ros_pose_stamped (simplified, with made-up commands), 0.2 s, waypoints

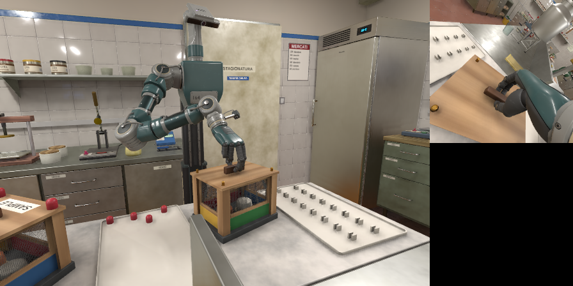R 515 -4 186, 7 0 -100, 96 28 7, 19, tips 14 29 124, 24 63 126, 6 63 126, -10 43 56, -22 41 51. Base. Camera 1166 -285 406, -93 31 -19, 32 95 -2
pose: {position: {x: 0.5155, y: -0.0035, z: 0.1859}, orientation: {x: 0.602, y: 0.798, z: 0.020, w: 0.029}}
gripper: {position: 0.0195}
thumb: {thumb_x: 0.0144, thumb_y: 0.0287, thumb_z: 0.1242}
index: {index_x: 0.0238, index_y: 0.0630, index_z: 0.1257}
middle: {middle_x: 0.0060, middle_y: 0.0632, middle_z: 0.1257}
ring: {ring_x: -0.0100, ring_y: 0.0426, ring_z: 0.0559}
little: {little_x: -0.0220, little_y: 0.0415, little_z: 0.0507}
base: {forward: 0.0000, left: 0.0000, turn_left: 0.000}

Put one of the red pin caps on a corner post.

pose: {position: {x: 0.5153, y: -0.0035, z: 0.1859}, orientation: {x: 0.602, y: 0.798, z: 0.020, w: 0.029}}
gripper: {position: 0.0246}
thumb: {thumb_x: 0.0144, thumb_y: 0.0277, thumb_z: 0.1242}
index: {index_x: 0.0237, index_y: 0.0666, index_z: 0.1257}
middle: {middle_x: 0.0060, middle_y: 0.0666, middle_z: 0.1257}
ring: {ring_x: -0.0100, ring_y: 0.0406, ring_z: 0.0619}
little: {little_x: -0.0220, little_y: 0.0405, little_z: 0.0547}
